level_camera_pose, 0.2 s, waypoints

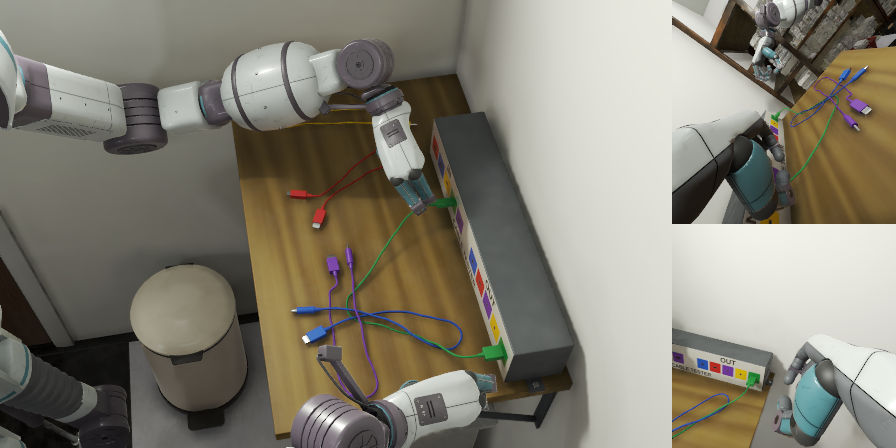R 148 1060 474, 21 89 41, 96 -27 9, 10, tips 24 37 133, 26 80 135, 9 54 93. L 133 1132 868, 38 91 -14, -22 23 95, 6, tips 24 -39 133, 26 -77 135, 9 -55 93. Base. Camera 1205, -1 81 59, 100 1 0
R537765368521589541596473509010t500500500i500500500m500500500 L533783467538591486478523595006t500500500i500500500m500500500 B500500500

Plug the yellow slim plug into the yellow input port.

R536767382516591537594474522010 L531782466534590473474536590006i500500501
